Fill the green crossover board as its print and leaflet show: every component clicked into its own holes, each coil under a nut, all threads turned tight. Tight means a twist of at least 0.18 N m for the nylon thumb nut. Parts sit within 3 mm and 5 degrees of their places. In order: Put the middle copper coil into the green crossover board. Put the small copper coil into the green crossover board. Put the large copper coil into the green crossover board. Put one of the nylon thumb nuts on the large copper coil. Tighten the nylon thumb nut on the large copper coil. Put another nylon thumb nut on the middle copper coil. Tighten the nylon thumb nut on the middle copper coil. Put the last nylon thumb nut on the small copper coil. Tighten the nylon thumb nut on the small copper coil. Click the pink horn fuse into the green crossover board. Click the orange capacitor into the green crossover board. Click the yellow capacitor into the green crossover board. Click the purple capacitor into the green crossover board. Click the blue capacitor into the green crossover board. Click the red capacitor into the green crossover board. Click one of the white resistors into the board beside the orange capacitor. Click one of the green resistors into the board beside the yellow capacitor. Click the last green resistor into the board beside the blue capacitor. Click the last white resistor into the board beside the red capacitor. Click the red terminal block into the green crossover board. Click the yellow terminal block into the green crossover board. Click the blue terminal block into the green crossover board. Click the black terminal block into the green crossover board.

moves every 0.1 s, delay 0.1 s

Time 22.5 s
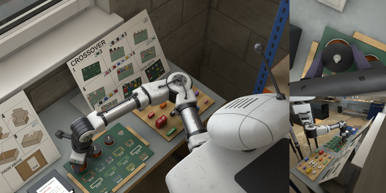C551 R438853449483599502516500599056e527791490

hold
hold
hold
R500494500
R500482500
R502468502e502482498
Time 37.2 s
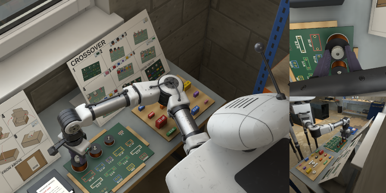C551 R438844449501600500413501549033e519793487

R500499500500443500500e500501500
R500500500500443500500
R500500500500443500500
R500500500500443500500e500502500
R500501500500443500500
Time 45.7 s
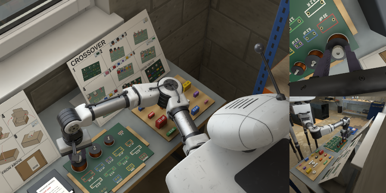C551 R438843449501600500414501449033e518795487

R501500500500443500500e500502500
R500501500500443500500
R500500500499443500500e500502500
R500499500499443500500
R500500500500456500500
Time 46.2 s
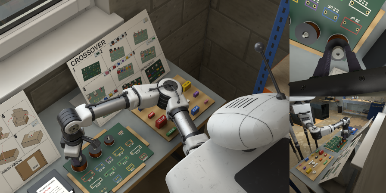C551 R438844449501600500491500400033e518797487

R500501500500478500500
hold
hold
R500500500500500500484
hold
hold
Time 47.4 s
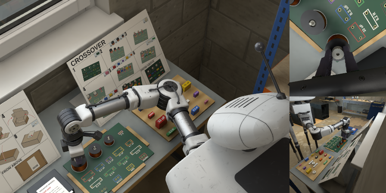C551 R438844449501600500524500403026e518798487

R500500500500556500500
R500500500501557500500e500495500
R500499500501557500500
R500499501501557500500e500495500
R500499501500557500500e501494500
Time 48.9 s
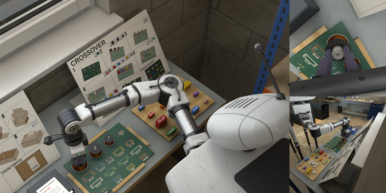C551 R438844449500600500470500595026e519791487

R501499500500557499500
R501499500500557500500e500492499
R501499500500557500500
R500499500500557500500e501490499
R500499499500557500500
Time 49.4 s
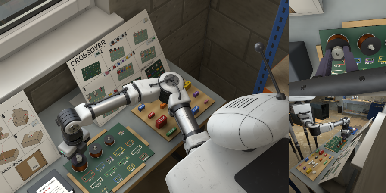C551 R438844449501600500567499574026e520788487

R500499499500557500500e501491499
R500498499500557500500
R500498499500557500500e500489498
R499498499500557500500
R499498500500557500500e500489498
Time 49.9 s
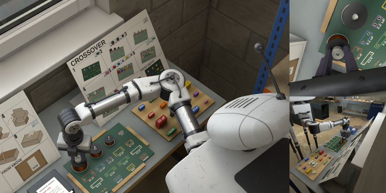C551 R439844449501600500598499479026e520783487

R499498500500545500500
R500498500500523500500
hold
hold
R500498500500500500510
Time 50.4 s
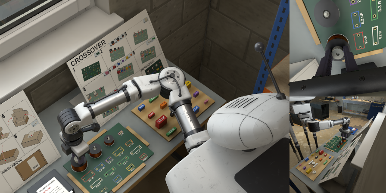C551 R439844449501600500567499426026e520780486

R500498500500500500507
hold
hold
R500501500500496500500
R500501500500476500500
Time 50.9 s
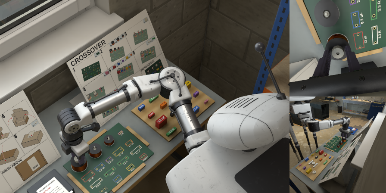C551 R438843449501600500567499426033e520780486

R500500500500456500500e500506501
R500500500500446500500
R500500500500443500500e499508501
R500501500500443500500
R500500500500443500500e499508501
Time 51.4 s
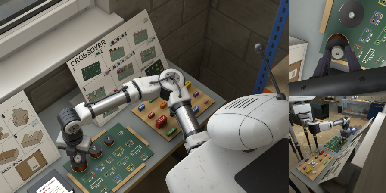C551 R438843449501600500598499480033e520784487

R501500500500443500500
R500500500500443500500e500506501
R500500500500443500500
R500500500500443500500e498506500
R500501500500443500500
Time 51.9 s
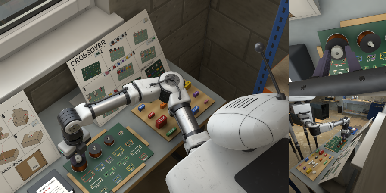C551 R438843449501600500566500575033e520788487

R500500500500443500500e499504500
R500500500500443500500
R500500500500443500500
R500500500500443500500e499504500
R500500500500443500500
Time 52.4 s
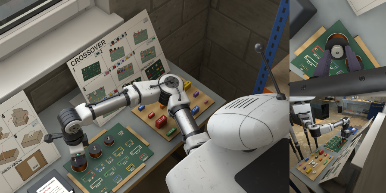C551 R438844449501600500458501591033e519792487

R500500500500443500500
R500500500500443500500e499505500
R500500500500443500500
R500500500500443500500e500501500
R500501500500443500500
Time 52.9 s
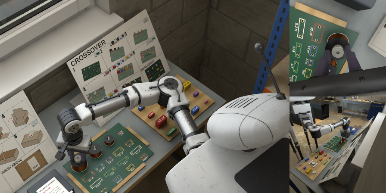C551 R438843449501600500400501509033e519794487

R500500500500443500500e499503500
R500500500500443501500
R500500500500443501500e500503500
R500501500500444500500
R500499500500444500500e500501500
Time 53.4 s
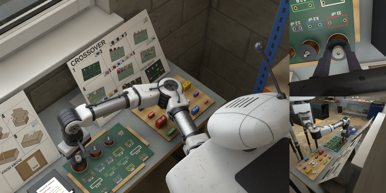C551 R438844449501600500443500418033e519796488

R500499500500443500500
R500500500500446500500e500500500
R500501500500466500500
hold
R500500500500498500500
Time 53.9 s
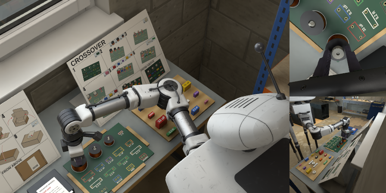C551 R438844449501600501529500404033e518797487

R500500500500500500492
hold
hold
hold
hold
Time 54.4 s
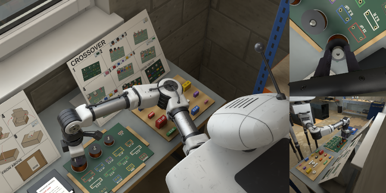C551 R439844449501600501531500405030e518797487

R500500500500500500492
hold
R500500500500500500492
R500500500500504500500
R500500500500522500500
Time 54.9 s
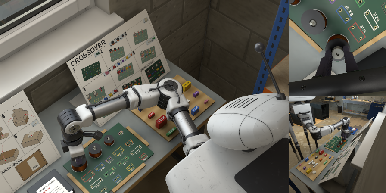C551 R439844449501600501530500405026e518797487

R500500500500541500500
R500500500500551500500e500498500
R499500501500553500500
R500500501500554500500e501494500
R500499501500554500500
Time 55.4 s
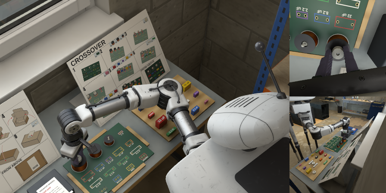C551 R438844449501600500454501411026e518797487

R500499501500553500500
R500499501500553500500e500496500
R500499501501554500500
R501499501501554500500e501493500
R501499501500553500500
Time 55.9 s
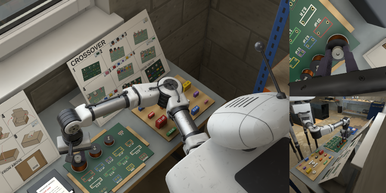C551 R438844449501600500402501480026e519795487

R501499501500553500500e501495500
R501499501500554500500
R501499501500554499500e501494500
R501499501500553499500
R501499501500553499500e499493499
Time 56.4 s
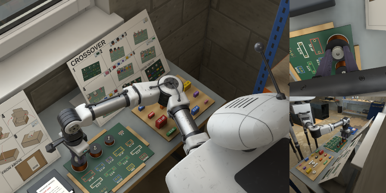C551 R438844449500600500436500577026e519793487

R501499500500553499500
R502499500500554499500e502492500
R502499500500554499500
R501499500500553500500e500492499
R501499500500553500500
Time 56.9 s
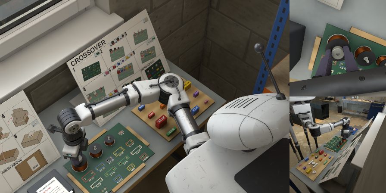C551 R438844449501600500528500596026e519790487

R501499500500553500500e500492499
R501499499500553500500
R500499499500553500500e501490499
R500499499500554500500
R500498499500554500500
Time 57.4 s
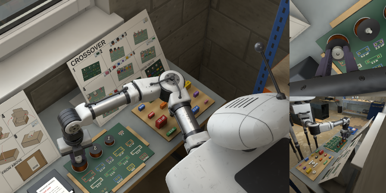C551 R439844449501600500595499531026e520786487

R499498500500554500500e499491498
R499499500500551500500
R500499500500533500500
R500499500
R500499500500503500500
